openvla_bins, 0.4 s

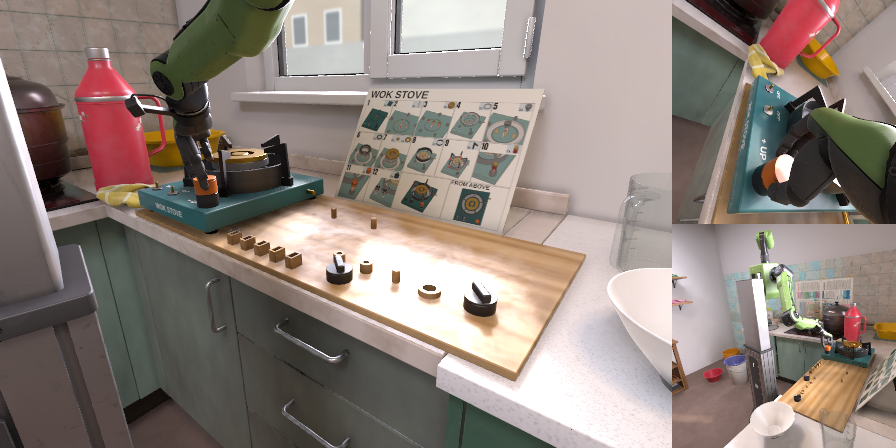R -262 -85 765, 18 90 40, -44 -30 85, 34, tips 15 21 124, 24 68 125, 6 72 124, -10 43 56. Base. Camera 1097, -2 -94 -35

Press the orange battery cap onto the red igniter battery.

129 133 129 129 126 128 48 130 135 124 127 126 127 128 125 127 128 128 128 128 128 128
